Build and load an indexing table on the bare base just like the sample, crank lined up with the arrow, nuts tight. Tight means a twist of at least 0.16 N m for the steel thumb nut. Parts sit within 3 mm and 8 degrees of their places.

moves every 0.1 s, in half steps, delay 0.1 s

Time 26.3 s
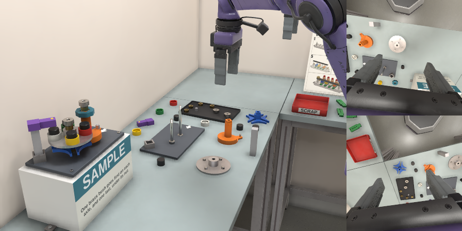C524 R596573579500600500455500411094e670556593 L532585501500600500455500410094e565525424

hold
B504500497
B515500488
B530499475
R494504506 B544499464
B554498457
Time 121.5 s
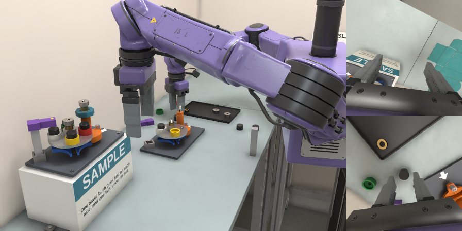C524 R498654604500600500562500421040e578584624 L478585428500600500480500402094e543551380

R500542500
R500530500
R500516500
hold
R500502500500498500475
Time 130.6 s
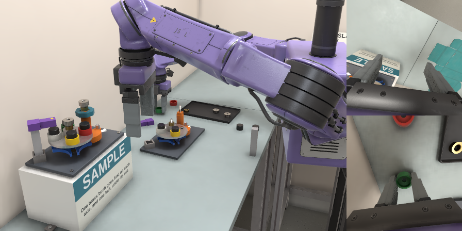C524 R480658620500600501593501464032e563589617 L478585428500600500480500402094e543551380

R518422386498486499500
R520420361498484499500
R523422347498482499500
R524424344499482497500e485464489
R526424342499482497500e480468485
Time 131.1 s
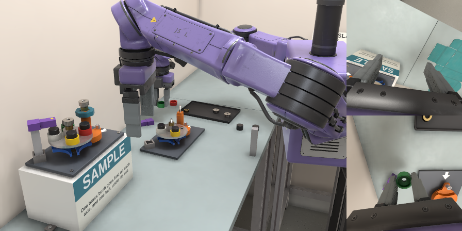C524 R484642594499600500596501474032e564582618 L478585428501600500480500402094e543551380

R526424342499482497500
R525426346500482500500
R523434354500482500500
R521462378500486500500
R516496406499488497500e468494475
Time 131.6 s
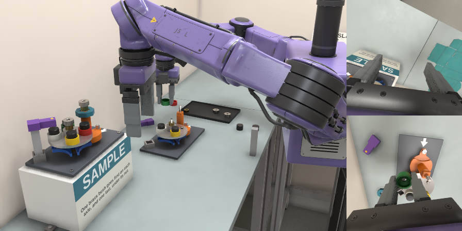C524 R488629564499600501599501485032e558574613 L478585428500600500480500402094e543551380

R510538444
R505568472
R501576490
R501566498499500502500
R501542498
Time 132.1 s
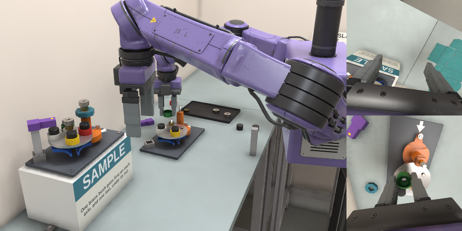C524 R490640557500600500599500488032e554578611 L478585428500600500480500402094e543551380

R500522500
R500508500
hold
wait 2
R500504500
R501508503501500498500
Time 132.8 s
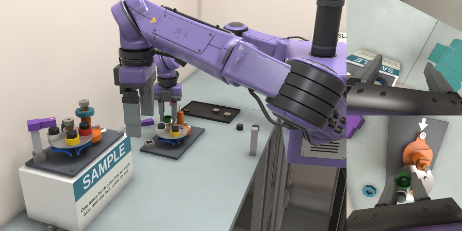C524 R490642557500600500599500488032e554580611 L478585428500600500480500402094e543551380

R501512503
R502514501
R500514500
R500514500
R500514500
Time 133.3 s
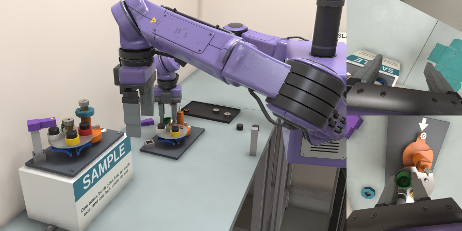C524 R490645558500600500599500488032e554580610 L478585428500600500480500402094e543551380

R500514500e501516503
Re501516503
R500506500
hold
hold
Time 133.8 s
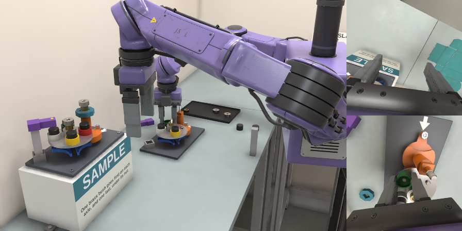C524 R490647557500600500599500488032e554583611 L478585428500600500480500402094e543551380

hold
R500500500500498500510
R500500500500498500508
hold
hold
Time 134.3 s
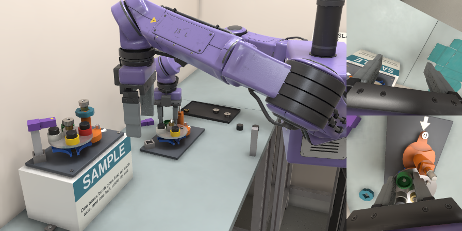C524 R490647557500600500599500489040e554583611 L478585428500600500480500402094e543551380

R500492500
R500474500
R500448500
R502416501
R503400511500502500500
R503400530500504500500
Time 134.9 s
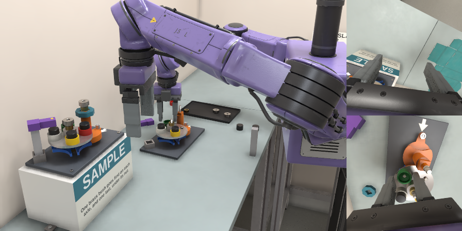C524 R490638558500600500599500489040e555577611 L478585428500600500480500402094e543551380

R505428563500510500500e535476522
R505466601500514500500e550500535
R506502628500518500508e560518543
R508526648500520500500e565528545
R509538652500522500500
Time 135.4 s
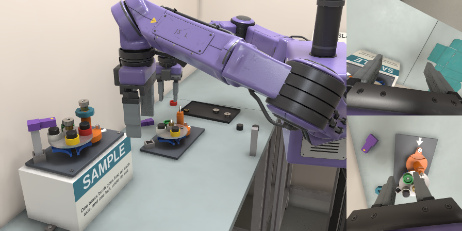C524 R490628574500600500598500481048e564576617 L478585428500600500480500402094e543551380

R510544655500522500500
R510546655500522500500
R510546657501522498500
R510546657500522500500e539524517
R510546657502522501500e527528513
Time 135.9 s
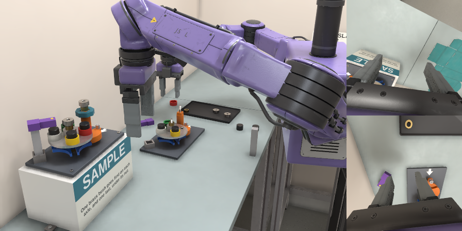C524 R492637604500600499594500466048e574581623 L478585428500600500480500402094e543551380

R512548656502522501500
R510546655502522501500
R511546647502520501500
R507548633502518501500
R506548603502514501500
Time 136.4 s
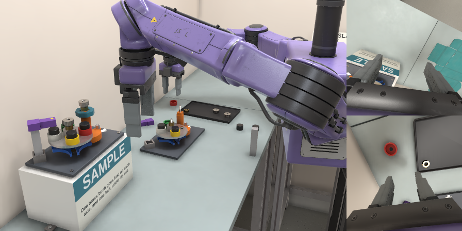C524 R494646635500600499588499453048e576585624 L478585428500600500480500402094e543551380

R502548564502510501500
R502538532
R499524510
hold
hold
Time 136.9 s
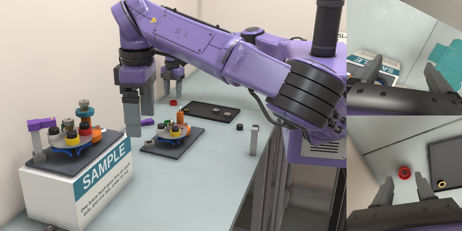C524 R494654646500600500585500448048e574587623 L478585428500600500480500402094e543551380

hold
R500500500
R500502500
R502516501
R503532499
R503544499
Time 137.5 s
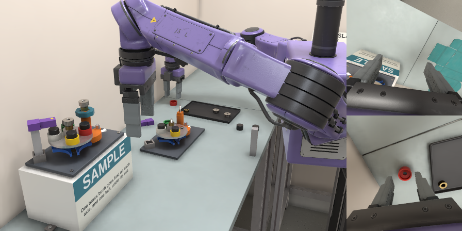C524 R494655646500600500585500448048e574588623 L478585428500600500480500402094e543551380

R501546498e497518497
R501534498e501518498
R500518500
hold
R500500500500500500475
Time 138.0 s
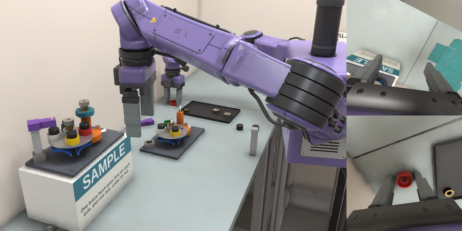C524 R494662646500600500585500448048e573590622 L478585428500600500480500402094e543551380

hold
hold
hold
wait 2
R501482496
R502464488500502500500
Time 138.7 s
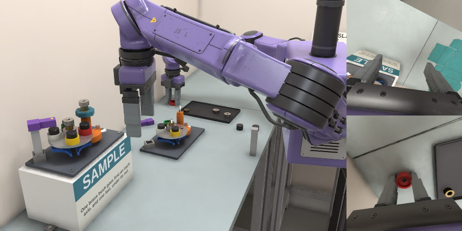C524 R494662646500600500585500448033e573590623 L478585428500600500480500402094e543551380

R503444459500504500500
R507434422500506500500
R508432385500508500500
R511432363500512500500
R512436348498512499500e517482506
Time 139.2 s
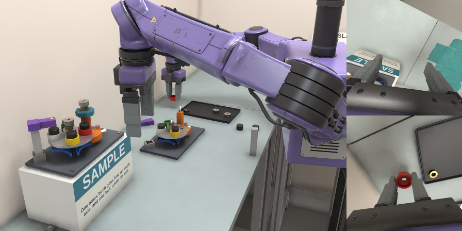C524 R495650630499600501583501444033e579585625 L478585428501600500480500402094e543551380

R512436342498512499500
R512436340499512497500
R512436340499514497500
R512436340499514497500
R512436340498514499500e461466483
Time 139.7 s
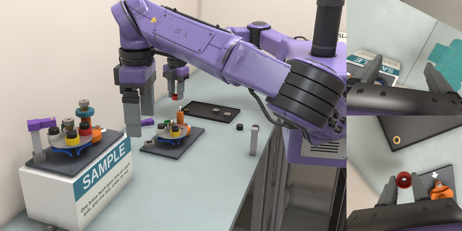C524 R498637599500600501578501437033e578580624 L478585428501600500480500402094e543551380

R513438338498512499500e452466478
R513444338498512499500
R512456336498512499500
R511472337500512500500
R511500356500512500500e431474454
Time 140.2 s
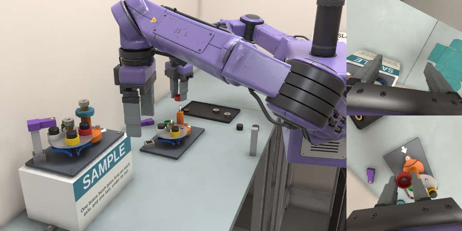C524 R500627567499600500572501430033e567572618 L478585428500600500480500402094e543551380

R511528384500510500500e439496461
R508558425498506499500
R503576459
R501578484
R500566494
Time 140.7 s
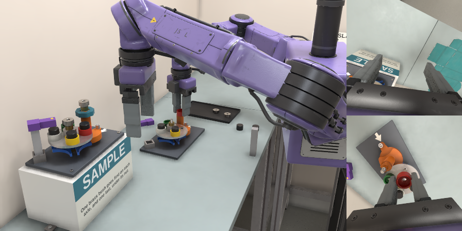C524 R501637552500600500569500427033e558574613 L478585428500600500480500402094e543551380

R501542498
hold
hold
hold
hold
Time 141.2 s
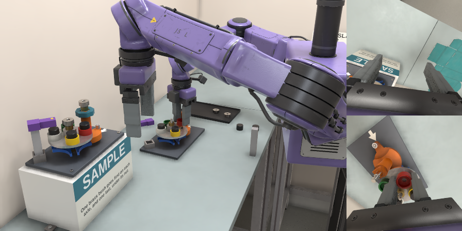C524 R501642552500600500569500427033e558576613 L478585428500600500480500402094e543551380

hold
R500504500
R502508501
R502512501501500498500
R502514501
R500514500
R500514500
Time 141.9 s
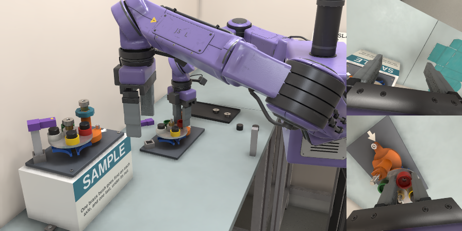C524 R502644552500600500569500427033e557577613 L478585428500600500480500402094e543551380

R500514500
R500512500
R500510500
hold
hold
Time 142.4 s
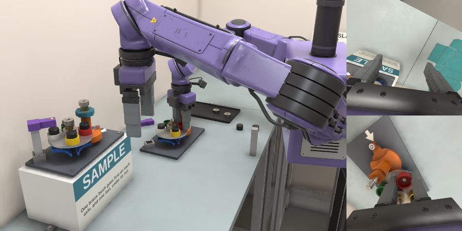C524 R502647552501600500569500427033e557577613 L478585428500600500480500402094e543551380

hold
R502502501500500500510
R500502500500500500507
hold
hold
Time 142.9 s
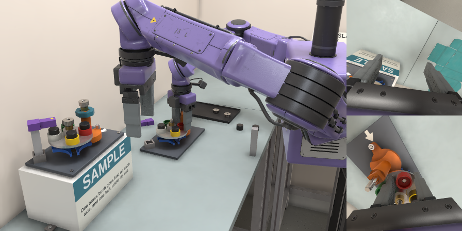C524 R502647552500600500569500427040e557578613 L478585428500600500480500402094e543551380

R500490500e503502503
R502472501e504494501
R502442501e508482502
R500408500
R504382514
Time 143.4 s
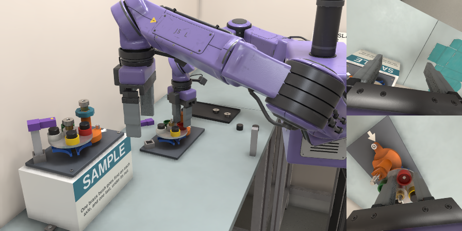C524 R502640552500600500569500427040e558575613 L478585428500600500480500402094e543551380

R509366537
R517366569e558454523
R523374596e575470535
R530384615e582482538
R530390626e584486534
